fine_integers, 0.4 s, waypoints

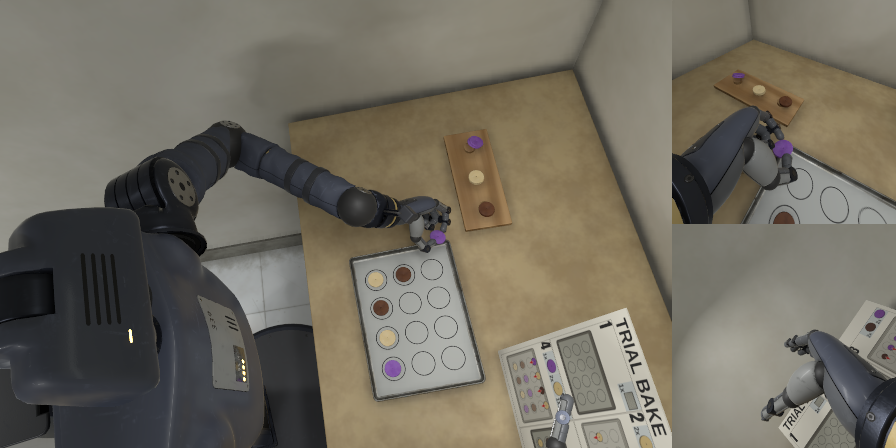R 556 -246 370, 81 56 17, 55 -83 11, 96, tips 15 -12 123, 21 106 124, 4 106 125, -13 107 122, -28 104 102. L 511 164 53, 30 -56 -77, -79 -60 13, 14, tips 17 -26 107, 18 -65 108, 6 -44 69, -10 -41 61, -21 -40 56. Camera 320 -185 1091, -1 40 -92, 95 -27 -12
55632,-24607,36975,-16935,-6354,-20904,9600,1494,-1204,12306,2111,10566,12423,394,10634,12532,-1255,10670,12162,-2815,10437,10222,51071,16385,5307,23835,-11144,7564,1409,1733,-2550,10652,1778,-6503,10766,638,-4416,6869,-961,-4109,6137,-2094,-4028,5567

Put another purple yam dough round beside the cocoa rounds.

55622,-24632,36979,-16940,-6351,-20905,9600,1492,-1200,12307,2113,10562,12425,393,10631,12533,-1256,10666,12164,-2815,10434,10224,44944,9801,4057,23331,-14422,6630,1116,1708,-2681,10556,1835,-6149,10615,638,-4417,6860,-974,-4144,6184,-2061,-4030,5569
